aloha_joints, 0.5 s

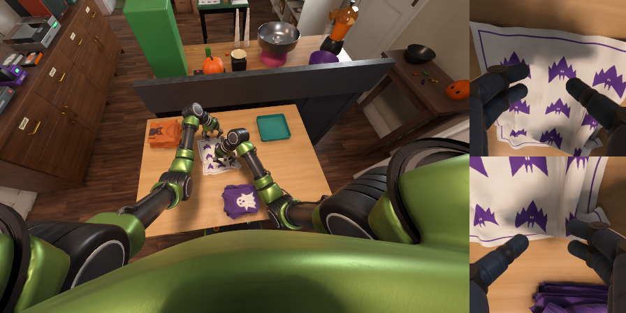R joints -21 3 102 37 -90 112, 453 -9 76, 2 -1 -100, 6 -100 1, 38, tips 0 -28 145, 12 27 146, -12 27 146. L joints -12 26 71 37 -86 106, 618 43 77, 0 2 -100, 5 -100 -2, 37, tips 0 27 145, 12 -26 146, -12 -27 146. Torso joints 677. Base. Camera 95 -9 862, 43 -6 -90, -15 -99 0
[-0.206, 0.456, 1.235, 0.653, -1.505, 1.847, 0.29, 0.000, 0.027, 0.145, 0.012, -0.026, 0.146, -0.012, -0.027, 0.146, -0.367, 0.054, 1.785, 0.647, -1.579, 1.960, 0.30, 0.000, -0.028, 0.145, 0.012, 0.027, 0.146, -0.012, 0.027, 0.146, 0.677, 0.000, 0.000, 0.000]

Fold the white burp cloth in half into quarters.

[-0.242, 0.516, 0.977, 0.665, -1.319, 1.761, 0.30, 0.000, 0.028, 0.146, 0.012, -0.026, 0.146, -0.012, -0.027, 0.146, -0.407, 0.081, 1.589, 0.654, -1.432, 1.900, 0.30, 0.000, -0.029, 0.145, 0.012, 0.026, 0.147, -0.012, 0.026, 0.147, 0.677, 0.000, 0.000, 0.000]
